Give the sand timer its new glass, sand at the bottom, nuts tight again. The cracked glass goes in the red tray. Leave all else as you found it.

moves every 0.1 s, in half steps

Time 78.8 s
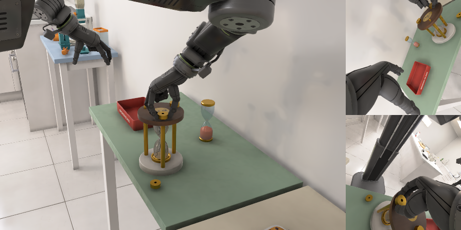C525 R497586445500600500400500491020t513523604i520556605m505556605r492535547l482535543e527509382 L440572508497595531401500490081t513511603i520411604m505411605r492466556l482468550e349510513

R500498497500460500500r499501499
hold
hold
hold
hold
Rt500506498i499496499m500497499
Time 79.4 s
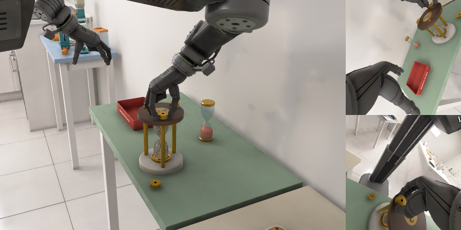C525 R497586445500600500402500480020t513523604i520556605m505556605r491536547l482535542e526510386 L440572507497595531401500490081t513511603i520411604m505411605r492466556l482468550e349510512

R499498496500508500500t501500500i500499500m500499500
R499498496500538500500t500499500i500501500m500501500e506494475
R499498496500574500500t500499500i500502500m500502500
R499498496500608500500t500498500i500502500m500502500e515482423
R497496497500626500500t500498500i500503500m500503500
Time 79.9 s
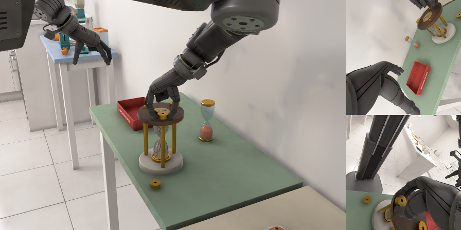C525 R497586444501600499402501522026t513520604i520559606m505558605r491536547l482535542e528508379 L440572508497595531401500490081t513511603i520411604m505411605r492466556l482468550e349510513

R497496497501632499500t500495500i500505500m500505500r500500502l500499501
R499498499503628500500m500504500r500499503l500499504
R499498499504616502500r500498506e504470452
R497496500504602504500r500500504l501499505
R496496501503596503500r500500503
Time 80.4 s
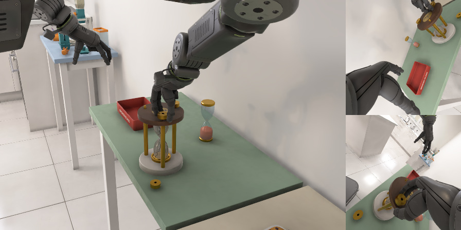C525 R497586444501600499452502587034t513516604i520563606m505563605r491534553l482533548e529502366 L440572507497595531401500490081t513511603i520411604m505411605r492466556l482468550e349510513

R496496501503598503500r500500502l500500503
R499498501503612500500
R503496500504624499500r500500502l500500501
R503496500504628496500
R501496501504622496500e481568532
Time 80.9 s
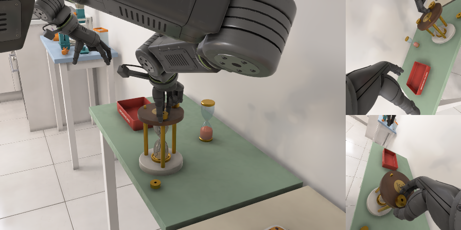C525 R497586444499600499529502596035t513516604i520563606m505563605r491534555l482533550e525518358 L440572507497595531401500490081t513511603i520411604m505411605r492466556l482468550e349510513

R500498503503588497500
R499498501503550497500
R499500499501520499500
hold
hold
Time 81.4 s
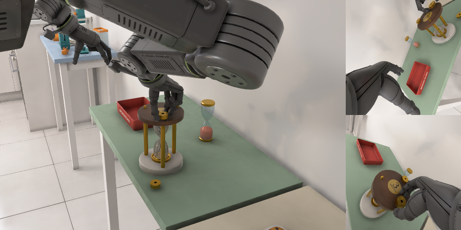C525 R497586444500600500556500583035t513516604i520563606m505563605r491534555l482533550e523523363 L440572507497595531401500490081t513511603i520411604m505411605r492466556l482468550e349510513

hold
R499500499500498500500t500504500i500494500m500495500
Rt500510500i500489500m500490500
R499500499500496500500t500503500i499498500m500499500
Rt501508499i499496499m500497499r500500498l501500499
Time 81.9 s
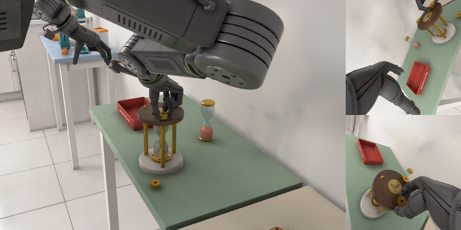C525 R497586444500600500555500583024t513520604i520557606m505558605r491534555l482533550e523523362 L440572507497595531401500490081t513511603i520411604m505411605r492466556l482468550e349510513

Rt501514497i499495498m500495498l501500498
R500498497500498500500t501516496i499493498m500493498r500500498
R500498497500496500500t501516496i499492498m500493498r500500498l501500498
R501498499500490500500t501516495m500492498r500500498l501500498
R501498499500462500500r500500498
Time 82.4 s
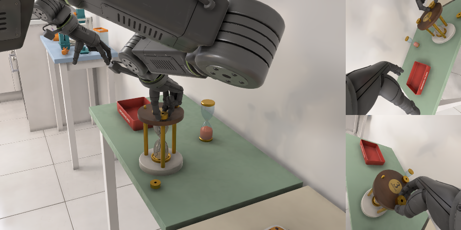C525 R497586444500600500552500585020t514523604i520555605m506556605r492534552l483533547e524523362 L440572507497595531401500490081t513511603i520411604m505411605r492466556l482468550e349510513

R501496499500430500500r500500498l500500498
R501496499500404500500t500516495r500500498l500500498e518438478
R501498499500392500500
R503498497500396500500m499493497r500500498l500500498
R503498497501406501500
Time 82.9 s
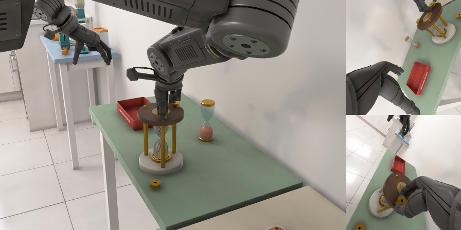C525 R497586444500600499488501599020t514523604i520556605m505556605r492534549l482533544e527512359 L440572507497595531401500490081t513511603i520411604m505411605r492466556l482468550e349510513

R501498499501418501500
R501498499501426501500r500501499l500501499e513438551
R501498499501428499500e506472538
R500498497501424499500
R499498499500412500500
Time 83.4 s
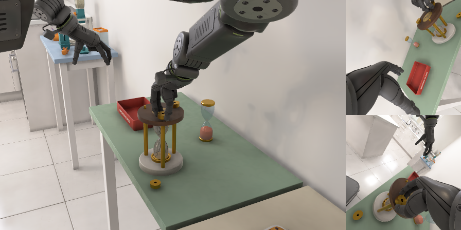C525 R497586444501600499438501579020t514524604i520556605m505556605r492535548l482534543e529502366 L440572507497595531401500490081t513511603i520411604m505411605r492466556l482468550e349510513

R499496499500398503500t499514496i499491498r500501499l500501500
R499496499500382503500
R499498499500374503500e490532579
R499498499500374503500e488514594
R499498499500386503500
